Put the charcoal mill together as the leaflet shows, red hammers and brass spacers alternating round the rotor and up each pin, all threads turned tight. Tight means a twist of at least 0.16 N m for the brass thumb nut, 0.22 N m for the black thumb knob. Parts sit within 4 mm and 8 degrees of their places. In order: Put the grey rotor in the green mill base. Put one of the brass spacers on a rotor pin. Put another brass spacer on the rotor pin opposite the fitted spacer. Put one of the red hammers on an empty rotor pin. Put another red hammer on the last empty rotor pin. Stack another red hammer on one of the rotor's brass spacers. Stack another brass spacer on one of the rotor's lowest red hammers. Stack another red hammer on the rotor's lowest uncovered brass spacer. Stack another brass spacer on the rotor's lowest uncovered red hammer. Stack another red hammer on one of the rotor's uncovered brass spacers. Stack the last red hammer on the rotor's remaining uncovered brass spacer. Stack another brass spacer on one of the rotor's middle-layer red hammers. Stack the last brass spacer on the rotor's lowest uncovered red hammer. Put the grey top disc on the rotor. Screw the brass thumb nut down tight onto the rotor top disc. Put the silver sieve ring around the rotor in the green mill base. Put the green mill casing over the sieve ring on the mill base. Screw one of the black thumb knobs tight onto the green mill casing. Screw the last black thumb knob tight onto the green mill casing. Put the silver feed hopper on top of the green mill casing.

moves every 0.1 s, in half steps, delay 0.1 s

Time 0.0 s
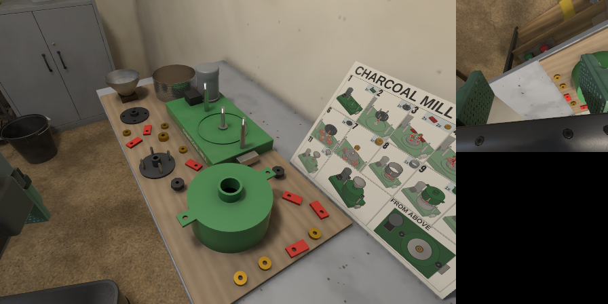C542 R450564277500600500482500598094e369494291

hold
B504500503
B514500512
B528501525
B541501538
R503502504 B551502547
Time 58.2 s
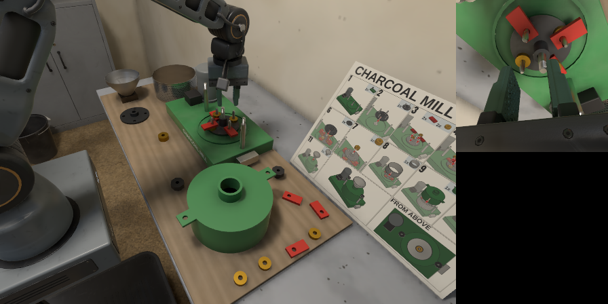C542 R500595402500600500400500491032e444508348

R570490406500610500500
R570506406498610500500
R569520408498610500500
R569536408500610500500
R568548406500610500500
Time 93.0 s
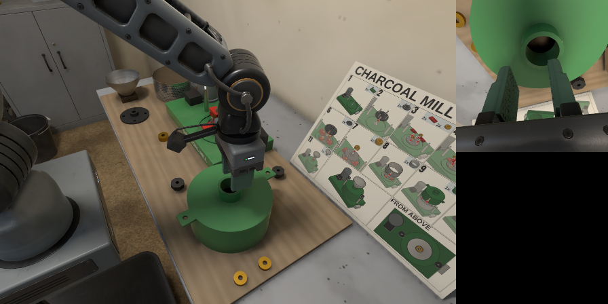C542 R506594330500600501458499591034e435497322

R507554377498424500500
R507572388498432500500
R505584414498446498500
R503586443498464498500
R501572469498480500500
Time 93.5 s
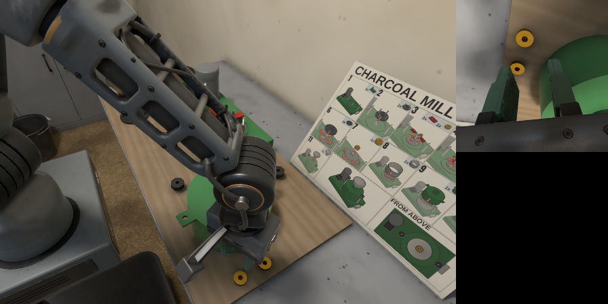C542 R507611302500600501415500552034e444502312

R500550488
R500528498
hold
hold
hold
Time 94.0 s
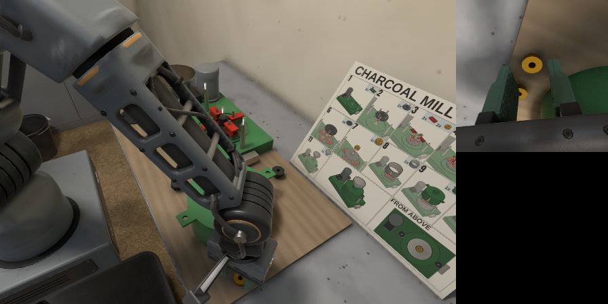C542 R507620300500600500412500548034e452506310

R500510500
R502522500
R502534500
R502538500
R500530500
R500516500
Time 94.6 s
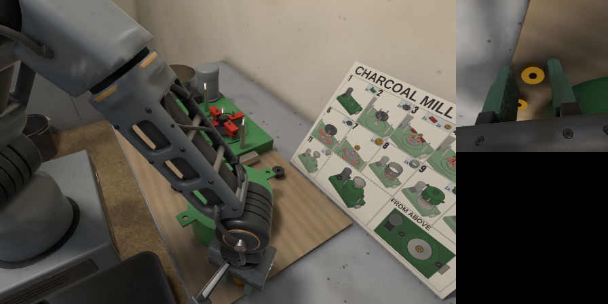C542 R507626300500600500412500548034e456509309

R500506500
hold
hold
hold
R500500500500500498465
hold
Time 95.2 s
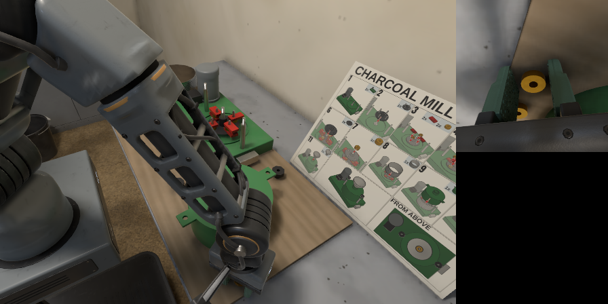C542 R507628300500600500412500548034e457510309

R500500500500500500500
hold
hold
hold
R500494500
R498484500
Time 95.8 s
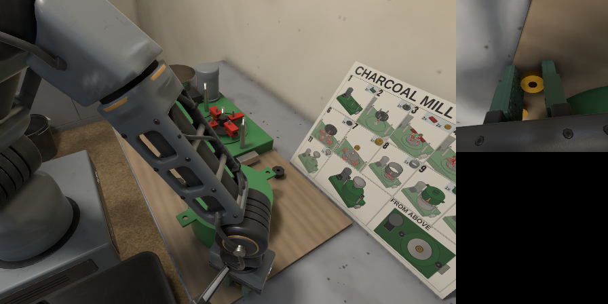C542 R507628300500600500412500548023e457510309

R498464500
R500446500
R499430504
R498422512500502500500
R491424536500506500500
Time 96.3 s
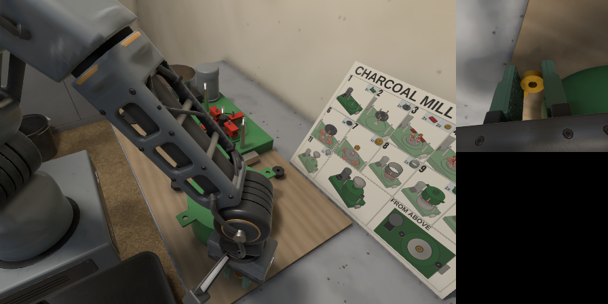C542 R507618300501600500412500548023e450505310

R488428567500510500500
R483440596500514502500
R477452615500516502500
R475468627502518500500
R475484636502520500500
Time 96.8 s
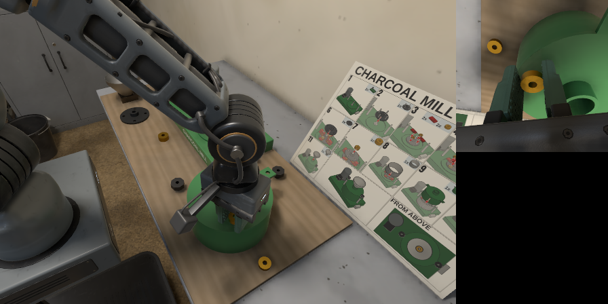C542 R504601319500600499417501556023e436498318

R473496638502520502500
R473500640502520502500
R473502640502520500500
R475504638502520500500
R475506639502520500500
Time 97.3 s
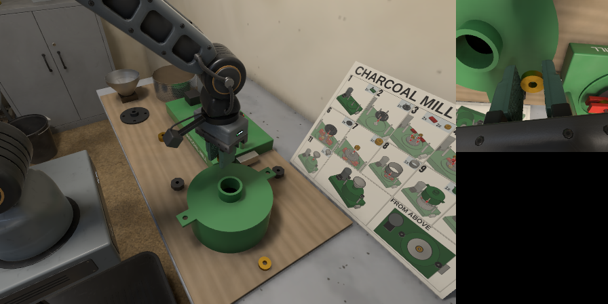C542 R498598351500600499427501569023e433498328

R475504639502520500500
R475504638502520502500
R476504629502520502500
R479506611502516500500
R486504577502510500500
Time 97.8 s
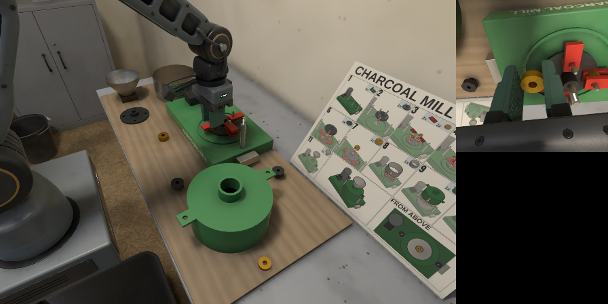C542 R491599386500600500441500581023e437502342

R493502546502506500500
R497502519
hold
hold
hold
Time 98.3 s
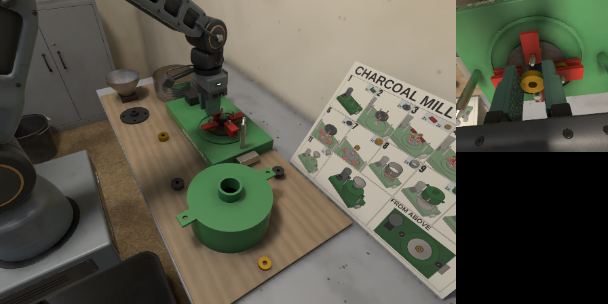C542 R488600400501600500447500585023e438505348

R500510500
R500522500
R500532500
R500536500
R500536500
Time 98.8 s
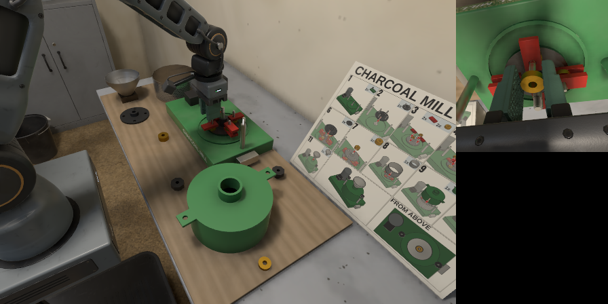C542 R488604400500600500447500585023e439506349

R500534500
R500524500
R500516500
hold
hold
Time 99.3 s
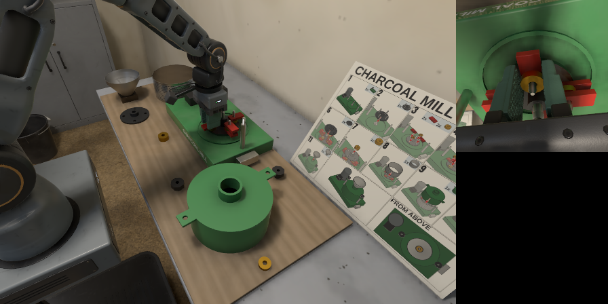C542 R488611400501600500447500584023e441509352

R500502500500500500522
hold
hold
hold
hold
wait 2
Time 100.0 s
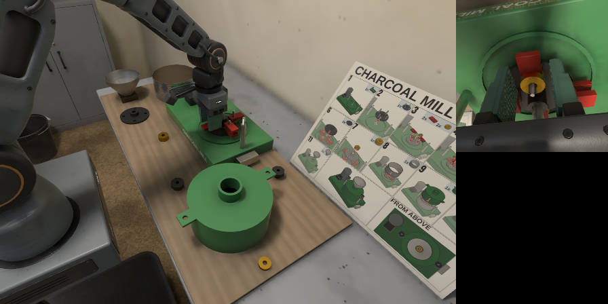C542 R488611400500600500447500584042e442509352

hold
R500496500
R500488500
R501478496
R507466481
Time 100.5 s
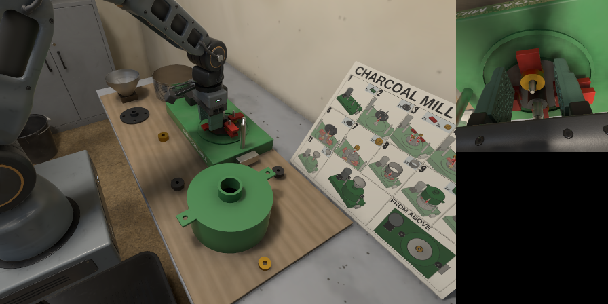C542 R488610400501600500447500584045e441508351

R516458457
R527462425
R537474397
R544484378
R547486371498502500500
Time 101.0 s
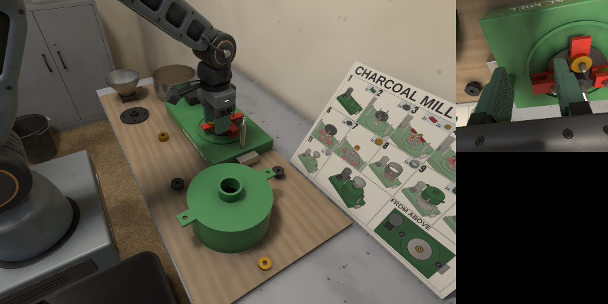C542 R495601383501600501447500584045e439503342

R546488367
R548490367
R546494367
R548496367
R548500367
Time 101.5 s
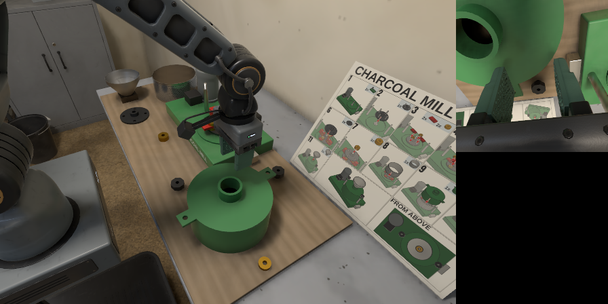C542 R506599348500600500447500585045e439500328

R548504369
R546518369
R545532374
R540550391
R533562412
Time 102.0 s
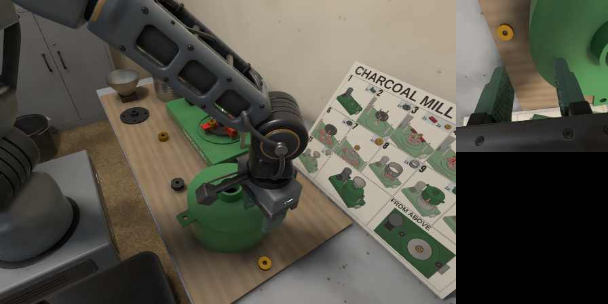C542 R518603315500600501447500585045e447503318

R522570444
R512568472
R506554489
R501536496
R500516500
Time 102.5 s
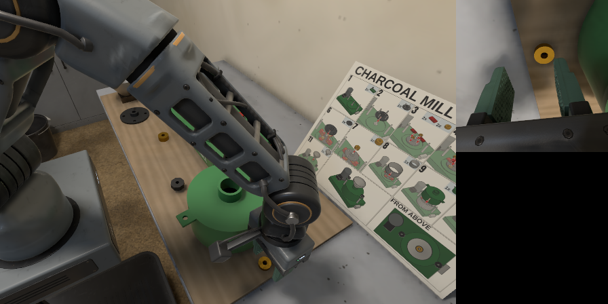C542 R522618305500600500447500585045e458511312

hold
hold
R500500500
R500500500500502500516
hold
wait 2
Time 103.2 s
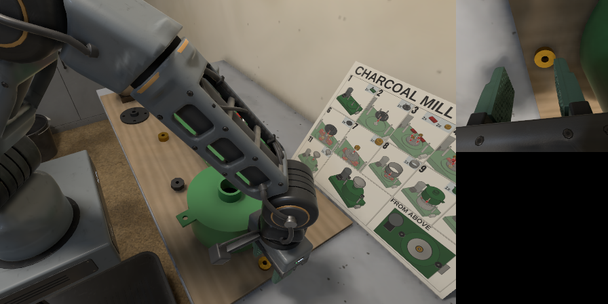C542 R522620305500600500448500585045e459512312

hold
hold
R500502500
R500510500
R500522500
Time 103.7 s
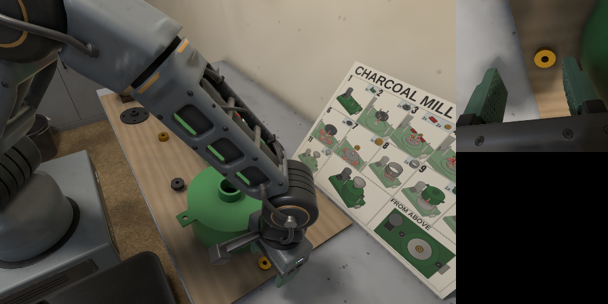C542 R522620305500600500448500585061e459512312

R500534502
R500540502
R500530500
R500518500
hold
